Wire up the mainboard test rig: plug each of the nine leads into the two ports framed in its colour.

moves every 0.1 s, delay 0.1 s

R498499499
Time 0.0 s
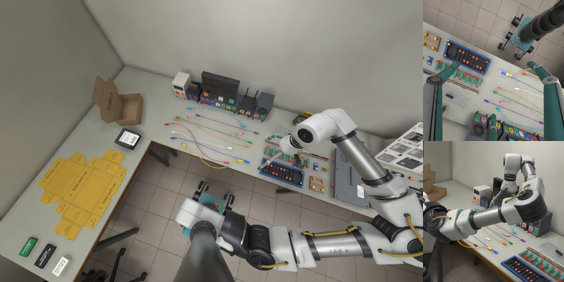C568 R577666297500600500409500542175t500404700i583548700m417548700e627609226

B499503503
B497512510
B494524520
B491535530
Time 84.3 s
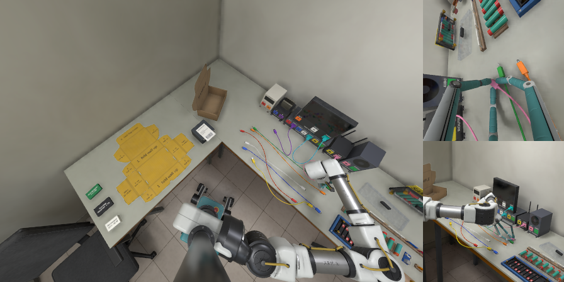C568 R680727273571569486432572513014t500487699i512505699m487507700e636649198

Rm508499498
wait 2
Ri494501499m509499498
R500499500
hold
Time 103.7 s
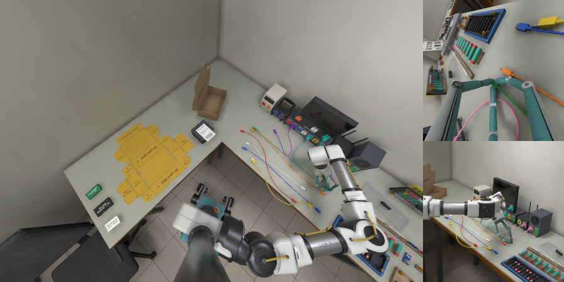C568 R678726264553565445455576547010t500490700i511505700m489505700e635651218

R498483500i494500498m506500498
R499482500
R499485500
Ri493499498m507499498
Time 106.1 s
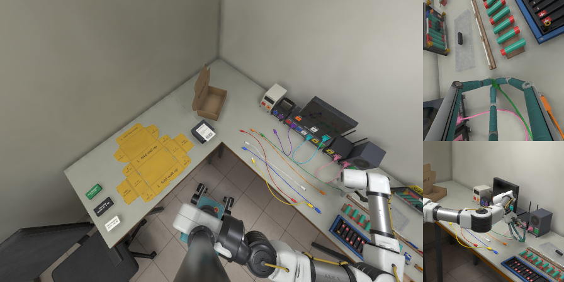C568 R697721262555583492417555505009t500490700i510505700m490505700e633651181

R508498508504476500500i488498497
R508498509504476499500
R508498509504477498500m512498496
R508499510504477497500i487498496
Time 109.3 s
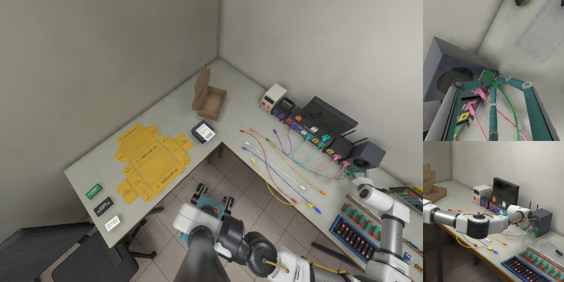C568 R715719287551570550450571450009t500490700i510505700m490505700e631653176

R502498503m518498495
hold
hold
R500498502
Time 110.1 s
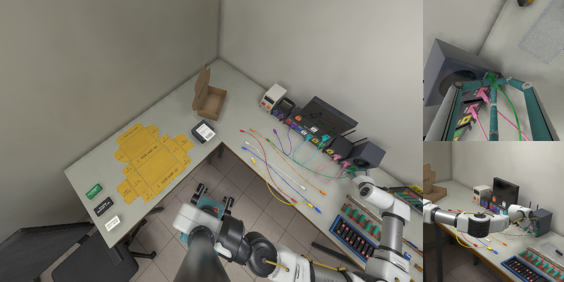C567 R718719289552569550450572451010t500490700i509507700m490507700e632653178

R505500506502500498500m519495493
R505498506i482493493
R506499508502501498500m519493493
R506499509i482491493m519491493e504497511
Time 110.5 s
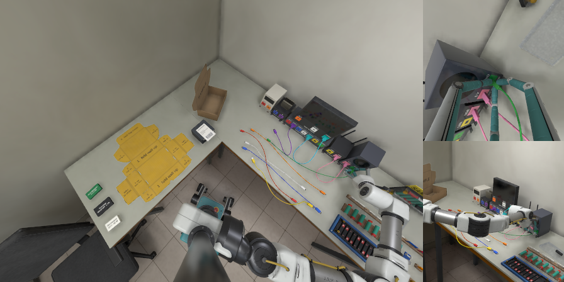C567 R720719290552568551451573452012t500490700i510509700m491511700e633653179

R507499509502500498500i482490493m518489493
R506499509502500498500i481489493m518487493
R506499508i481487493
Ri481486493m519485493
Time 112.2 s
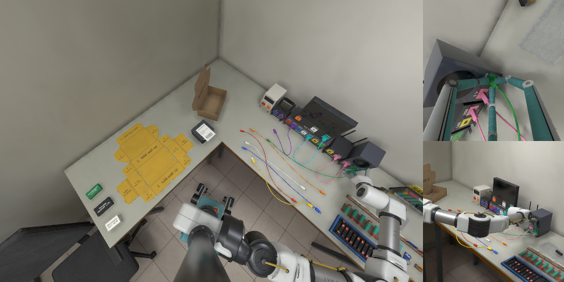C568 R717719289554567552452575454016t500479700i512503698m491503697e630653176

R466482492498496500500i495502499m506500498
R459490490496494501500t500504500i499503501m495504503
R454495492495491502500t500508498i505503502m490506504
R448496491494489503500t500508498i506503502m491505503
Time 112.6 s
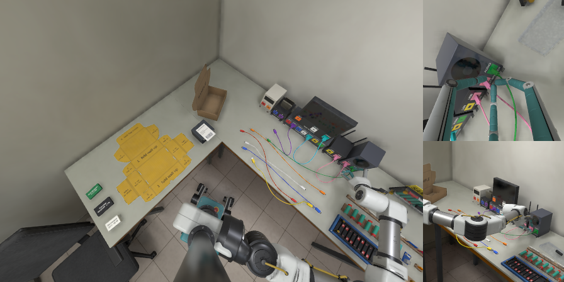C568 R705715286550568553455573449016t500479701i510506699m491506698e628654169

R443496490494486503500
R437497490493483504500e488506475
R434498490493480504500e489507477
R432497490493478505500m499500500e489507479
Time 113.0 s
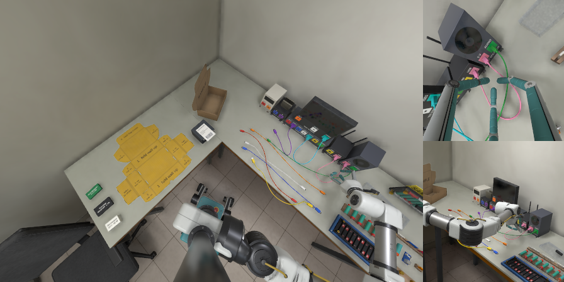C568 R685715283538574555462567436020t500483700i514508700m486508699e624655160

R433497494493476504500e490505482
R434498500494475504500e494504490
R437500510496474504500
R442501520497474505500
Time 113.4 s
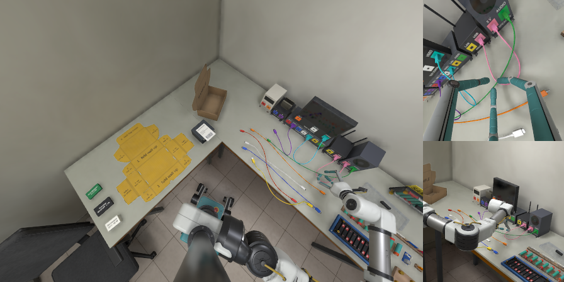C567 R663715283520579558479561424020t500483699i514508700m486508699e622656156

R448501530498474504500
R453501538500475504500
R457501543501475504500
R458502545503475504500
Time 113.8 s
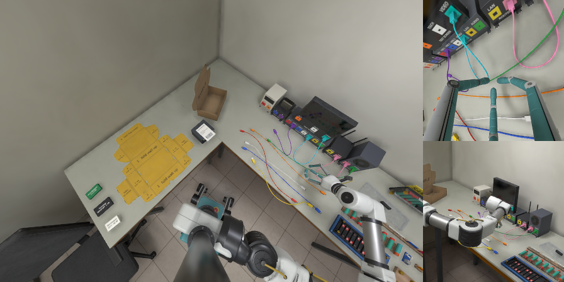C568 R646716295499580560499559420020t500483699i514508700m486508699e626654164

R458502546504475503500
R457503547506475503500
R456503549507476503500
R455503550508477503500e514497550
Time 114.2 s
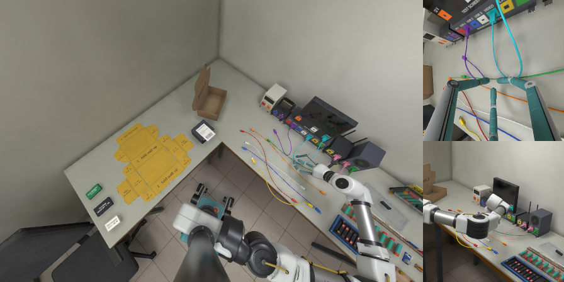C568 R631717310479577560519564425020t500483700i514508700m486508699e632653178

R455503550509478503500e511498549
R456502548509480502500
R458503545508483502500
R461503542508486502500
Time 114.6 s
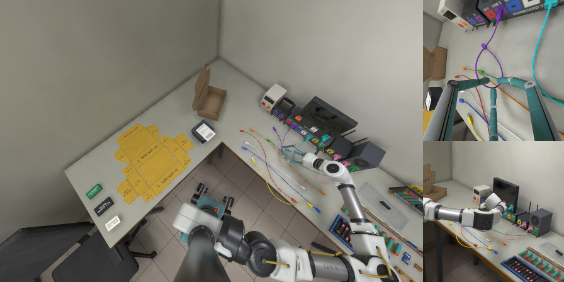C568 R616718327462571560534571438020t500483699i514508700m486508699e636653195

R464503538507489502500
R467503534506491501500
R475503529505493501500
R484505522504495501500
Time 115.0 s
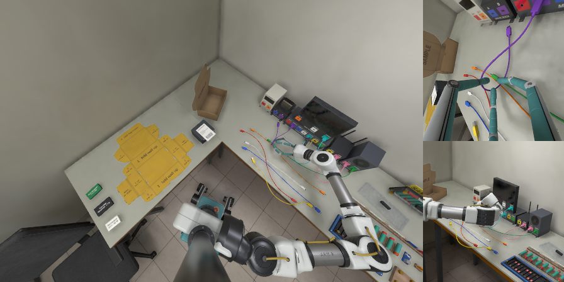C568 R605720338454566559539575447020t500483699i514508700m486508699e636656207

R495505512
R505504501
R508502495e500501496
hold
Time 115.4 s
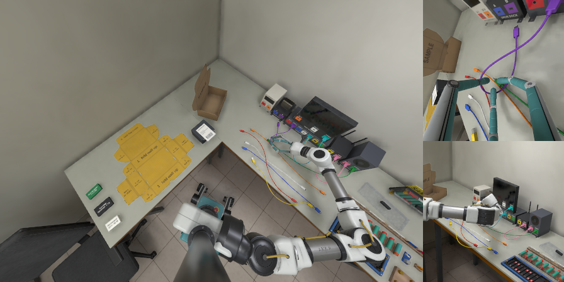C568 R605721341452564560540577449020t500483699i514508700m486508699e636657209

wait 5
R499499499
hold
hold
R503497495499502499500t500505500i496497500m504498500
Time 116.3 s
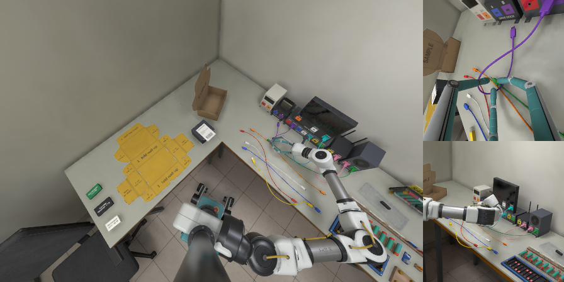C568 R606721340452564560540577450020t500483699i514508700m486508699e636657209

R507493490497504499500
R512488485495506499500t500505500i495497500m504498500
R514483482493509499500t500505500i495497500m504498500
R513477483491513498500t500505500i495497500m504498500
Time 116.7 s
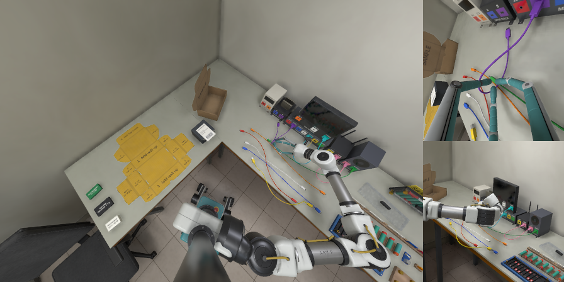C568 R610719336456567560537574444007t500490699i508505700m491506699e636654205

R511469486489516498500t500505500i495497500m504498500
R508464490488518498500t500505500i495497500m504498500
R506463494488519498500t500505500i495497500m504498500
R504464500489521497500t500506500i494496499m504497500
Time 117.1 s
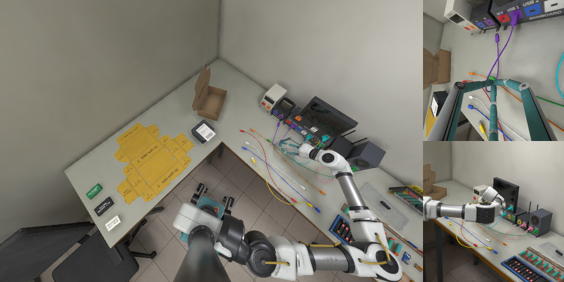C568 R614710333469575558526565429000t500494700i505503701m494504700e636648201

R501467507489522497500t500507499m505497499e498471514
R497474517490522497500i494496498m506496499e497469527
R493482526491522497500m507496499e496470537
R490490532493523496500t500502499i497498498m502498499
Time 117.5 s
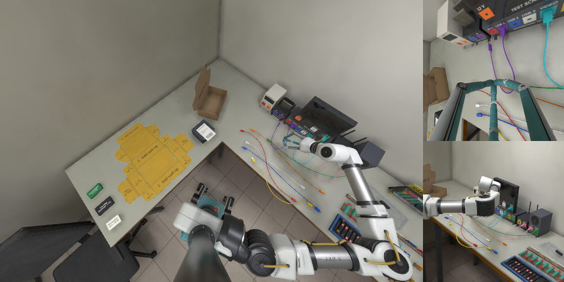C568 R616702337485582555509556418000t500496701i505504702m495504701e636639209

R488494535494523496500t500502498m503498498
R488494536496522496500
R487494535497521496500t500504498i496496498m505497498
R489496533498518496500t500506498i493495497m507495497
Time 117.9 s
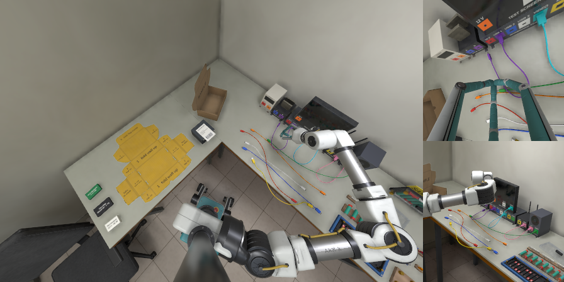C568 R613700348502586551490551415000t500495700i505504701m495504701e632629224

R489497530498515497500
R491498525499512497500
R493497520500508498500
R495498513500505499500
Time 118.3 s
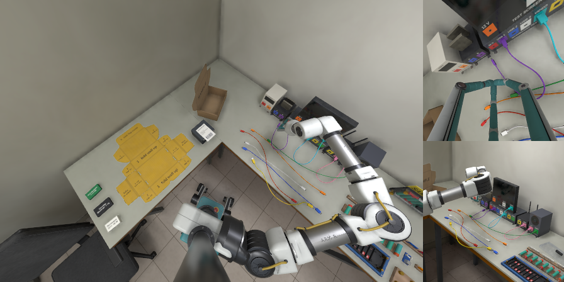C568 R611699356512587549479550416000t500495700i505503701m495503701e627623236

R497498506
hold
hold
hold
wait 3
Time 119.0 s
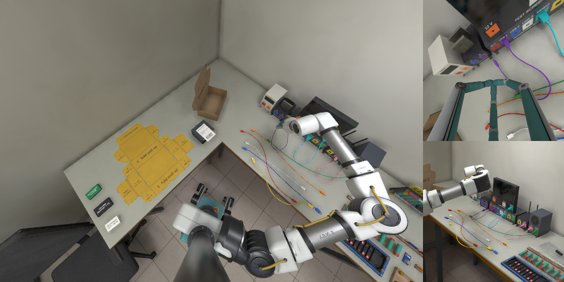C568 R611699358513587548478550416000t500495700i505503701m495503700e626623238

hold
Rt500505498
hold
Ri493496497
hold
Rm507496497
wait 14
Ri493497497
hold
hold
Rt500505498i493496497
hold
hold
hold
R501503503501502499500t500503498i495498497m505497497
R504508507502504498500t500494499i504502498m497501498
R507514511503507497500t500484499i513508499m488506499
R509517515504510497500t500482500i515509500m486508500e493500517
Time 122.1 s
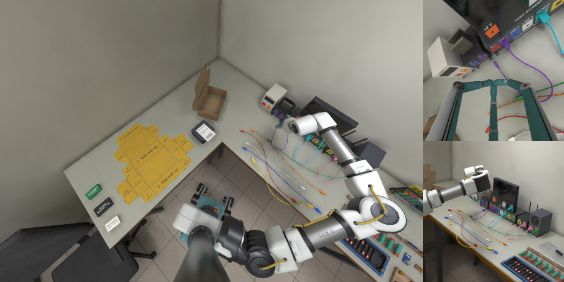C568 R613702360516586549475552418011t500487699i510506699m491505699e625623240

R511520517506514496500t500489501
R512522518508517494500i504502500
R512525518510518494500
R512526518511518494500t500501500
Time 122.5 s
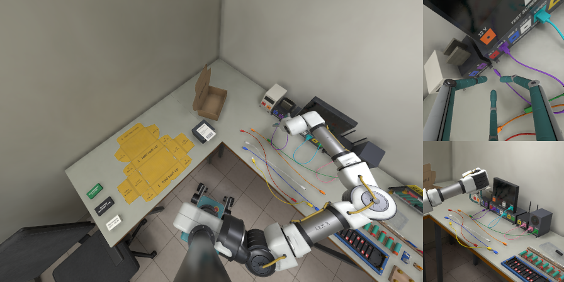C568 R618710367529581551465559428034t500476700i520512699m480511699e622624248

R511525517511516495500
R509526514510514495500t500501500i499499500
R507524511509512496500
R505523508507509497500e491512520
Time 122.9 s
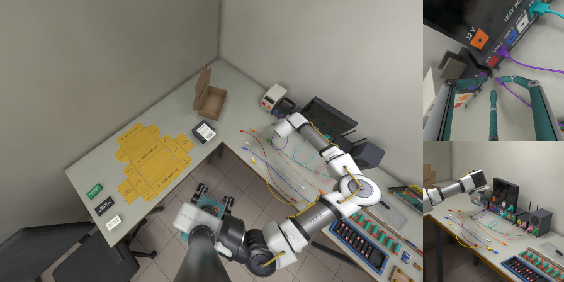C568 R623718372542573554457569441033t500477700i519512699m480511699e619627256

R504520506505506498500e494512515
R503519504
R502515503
R502512502e502515503
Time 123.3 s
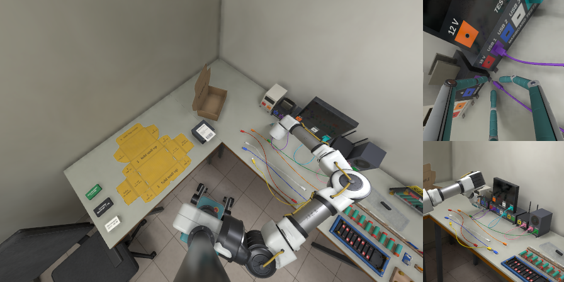C568 R624724373546570555455572447032t500477700i519512699m480511699e617629259

R502507500e505516499
R504503497e507514495
R505498495e508508491
R505494494
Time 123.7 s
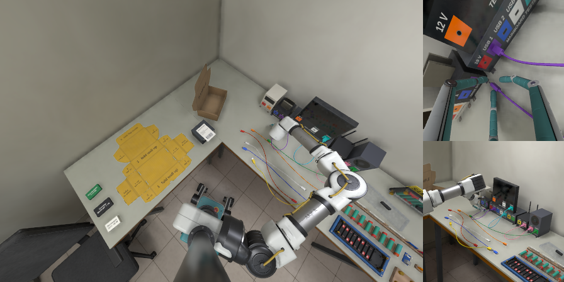C568 R626726373546570555455572447032t500477700i519512699m480511699e619633258

R505494493
R506495493
R506497494
R505497494t500504500i498498500m502499500
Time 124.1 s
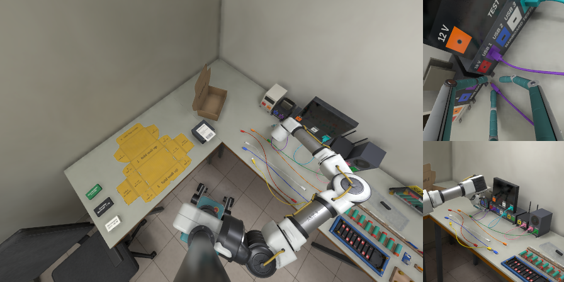C568 R628725371546570555455572447032t500477700i519512699m480511699e620633256

R500493495t500503499i497498499m503498499
R495490494t500507498i492495498m509495498
R488488494t500511497i486492496m514492496
R484490493t500499501i501501501m499501501
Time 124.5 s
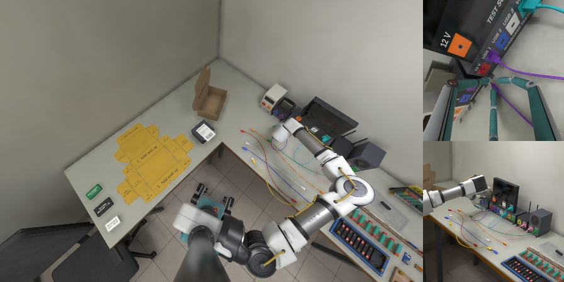C568 R627723369546570555455572447012t500487698i510506697m490506697e621632254

R483493494
R483496494
R488497496m498501501
hold
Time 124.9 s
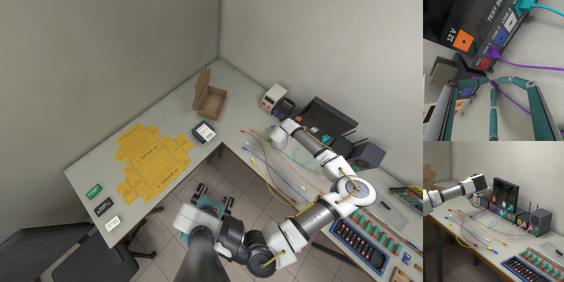C568 R623721367546570555455572447024t500481700i516509699m484509699e621630254

hold
hold
R496503501498499501500t500503500i498499500m503498500
R493507503496499503500t500503499i497498499m504498499
R493511504496499504500t500509497i490494496m510494496
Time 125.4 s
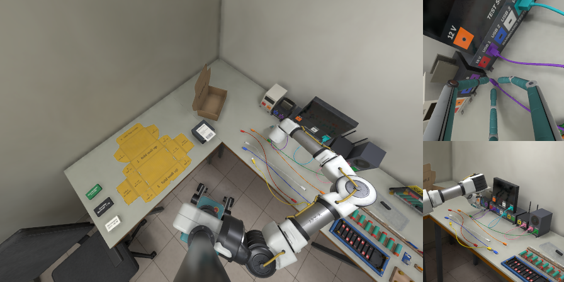C568 R622722368546570554455571446021t500483700i515509699m485508700e620631255

R495512503497499503500t500501500i500499500m501499500
R497512501498499502500t500504499i495497499m505497498e499506504
R497510500t500498501i503502502m498501502
R498508500t500502501i499500501m501499501
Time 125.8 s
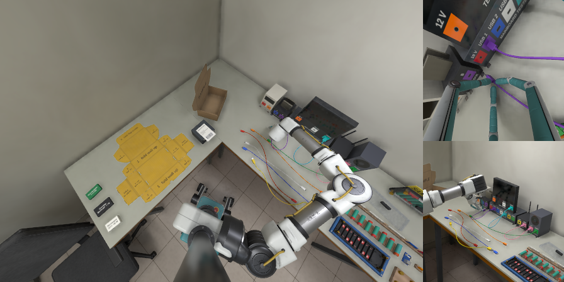C568 R620726368543574552453567443009t500488698i509505698m491505697e620632257

R498505500i499499502m501500502
Rt500503501m503498501
R499502499t500504500i496498500m504498500
Rt500501500i495497500m505497500
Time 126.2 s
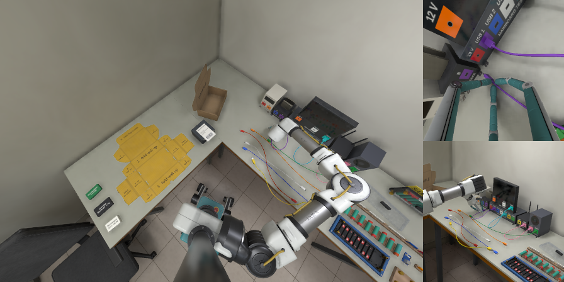C568 R620728369543574552453567443007t500488700i509505700m493504700e620633257

R498503500i495497500m505497500
R494501504499498501500i494497499m505497499
R489499508498494503500i493497499m507497499
R484497511496489507500i493497499m507497499
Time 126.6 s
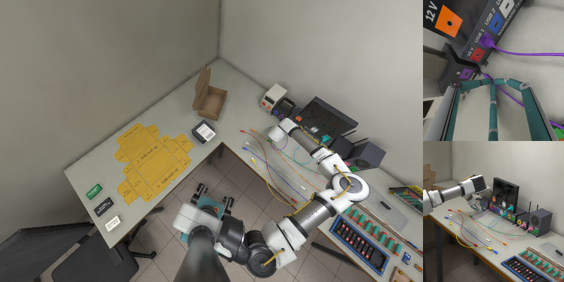C568 R619728369542574552454567442005t500487700i507503701m494502701e620633258

R482496511495484509500i492497499
R482495510495481511500t500507498i490497496m508497496
R483495509496479512500t500511497i485494494m513494494
R484494509498478512500t500509497i485494493m515494493
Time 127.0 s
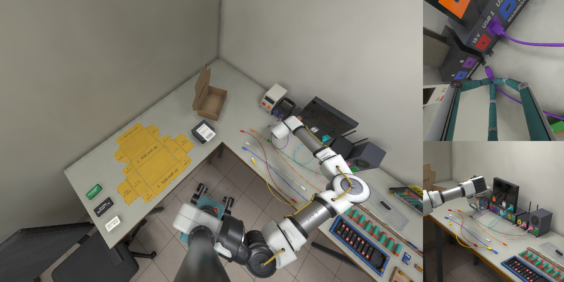C568 R613728373525581554458559431001t500491699i506501701m494500701e622636255

R484496507500478512500t500506498i486495494
R485496506501478512500t500507497i484494493m516494493
R485498505502477512500t500505498i486495494m514495494
R486499504503477512500t500506498
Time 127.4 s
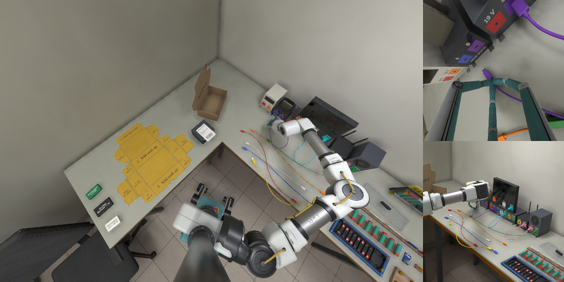C568 R606727375500583555469553421000t500492698i506501701m495500701e625645250

R485500503505478512500
R484500503507478511500
R483501503508479511500
R481502504508480511500
